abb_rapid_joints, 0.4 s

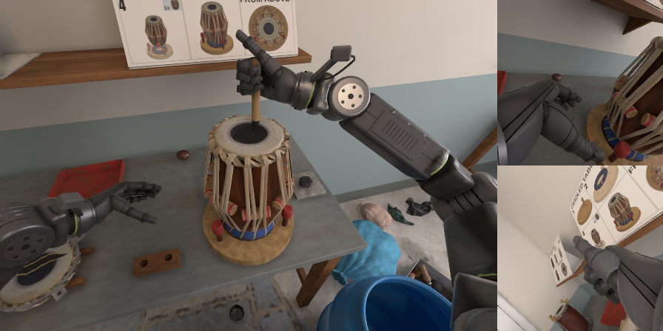R joints 59 55 -41 116 124 -22 51, 481 -74 1166, -24 97 11, 97 22 14, 0, tips 56 79 67, 20 37 49, 5 34 45, -10 32 39, -25 39 52. L joints 25 57 -26 131 65 -51 73, 452 112 918, -4 -81 -59, -100 0 6, 76, tips 13 5 104, 17 -83 106, 3 -83 105, -11 -84 102, -23 -84 88. Torso joints 613. Base. Head -14 43. Camera 133 -20 1289, 71 -18 -68, -24 -97 0
T_ROB_R: MoveAbsJ [58.9,55.1,-41.4,116.1,124.5,-22.3,50.6], vmax, fine, tool0;
T_ROB_R: g_MoveTo 0.0;
T_ROB_R: Set_thumb [56.3,78.9,67.4];
T_ROB_R: Set_index [19.5,37.0,49.4];
T_ROB_R: Set_middle [4.8,33.9,45.0];
T_ROB_R: Set_ring [-10.0,31.9,39.2];
T_ROB_R: Set_little [-24.6,39.4,51.6];
T_ROB_L: MoveAbsJ [24.8,57.4,-26.0,131.5,65.1,-51.1,73.3], vmax, fine, tool0;
T_ROB_L: g_MoveTo 75.9;
T_ROB_L: Set_thumb [12.9,5.1,104.3];
T_ROB_L: Set_index [17.4,-83.4,105.8];
T_ROB_L: Set_middle [3.1,-83.4,105.0];
T_ROB_L: Set_ring [-10.6,-84.1,101.7];
T_ROB_L: Set_little [-23.2,-84.1,87.9];
Set_torso [613.4];
Set_base [0.0,0.0,0.0];
Set_head [-14.1,42.9];

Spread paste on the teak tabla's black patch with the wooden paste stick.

T_ROB_R: MoveAbsJ [63.5,51.5,-47.3,114.5,119.3,-18.9,54.6], vmax, fine, tool0;
T_ROB_R: Set_thumb [54.2,80.2,67.4];
T_ROB_R: Set_index [19.7,38.1,47.5];
T_ROB_R: Set_middle [4.7,36.0,44.1];
T_ROB_R: Set_ring [-10.3,33.8,38.9];
T_ROB_R: Set_little [-24.7,39.9,51.3];
T_ROB_L: MoveAbsJ [24.8,57.4,-26.0,131.5,65.2,-51.1,73.3], vmax, fine, tool0;
T_ROB_L: Set_thumb [12.8,5.1,104.3];
T_ROB_L: Set_index [17.8,-84.3,106.1];
T_ROB_L: Set_middle [3.1,-83.2,105.0];
T_ROB_L: Set_ring [-10.7,-83.9,101.7];
T_ROB_L: Set_little [-23.1,-84.1,87.9];
Set_base [0.1,0.0,0.0];
